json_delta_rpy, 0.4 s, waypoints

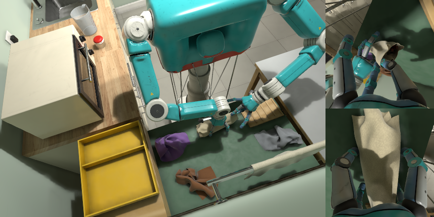R 313 -14 772, 0 0 -100, -67 74 0, 114, tips 0 -64 123, 64 0 124, 0 63 123, -63 0 124. L 311 75 849, 2 -70 -71, -8 71 -70, 0, tips 0 6 126, 75 0 122, 0 -6 128, -75 0 122. Base. Camera 670 -264 1773, -48 0 -88, 25 96 -14

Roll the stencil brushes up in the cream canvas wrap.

{"right": {"position": {"x": -0.1, "y": 0.3, "z": -8.8}, "rotation": {"roll": 0.0, "pitch": -0.1, "yaw": 0.0}, "thumb": {"thumb_x": 0.0, "thumb_y": 0.1, "thumb_z": 0.0}, "index": {"index_x": 0.4, "index_y": 0.0, "index_z": -0.1}, "middle": {"middle_x": 0.0, "middle_y": 0.8, "middle_z": -0.1}, "ring": {"ring_x": -0.4, "ring_y": 0.0, "ring_z": -0.1}}, "left": {"position": {"x": -0.3, "y": 0.1, "z": 1.7}, "thumb": {"thumb_x": 0.0, "thumb_y": -22.8, "thumb_z": -14.5}, "index": {"index_x": 0.4, "index_y": 0.0, "index_z": 0.0}, "middle": {"middle_x": 0.0, "middle_y": 32.4, "middle_z": -20.8}, "ring": {"ring_x": 0.1, "ring_y": 0.0, "ring_z": 0.1}}, "base": {"forward": 0.3, "left": 0.0, "turn_left": 0.0}}
